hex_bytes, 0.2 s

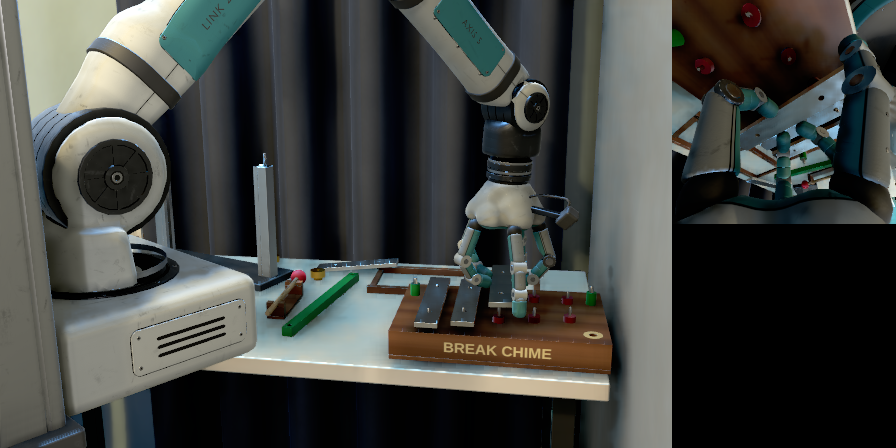R 219 370 1078, -6 100 1, -97 -6 22, 30, tips 0 -24 133, 89 -29 145, 14 17 133, -14 18 133, -91 -30 145. Base. Camera 448, -1 25 97, 100 2 0

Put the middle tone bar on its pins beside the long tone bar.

7FE80D86A8507F9838E7A800800800800800800800800800800800800800800800800800800
